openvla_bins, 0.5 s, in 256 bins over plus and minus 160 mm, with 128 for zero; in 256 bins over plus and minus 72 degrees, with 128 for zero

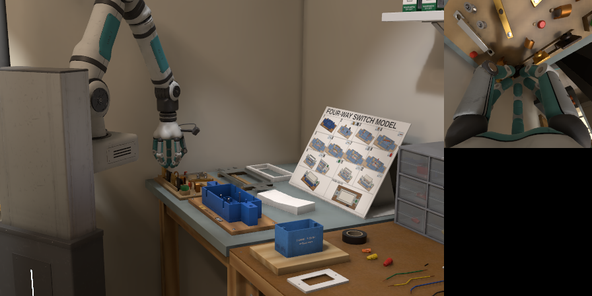R -183 53 1992, 1 98 20, -92 9 -39, 24, tips 0 -22 146, 18 -5 145, 11 15 145, -11 15 145, -18 -6 145. Base. Camera 521, -1 -98 -20

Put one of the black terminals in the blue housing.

127 151 132 128 128 128 53 128 123 132 139 124 134 136 140 135 120 139 135 117 124 134 128 128 128
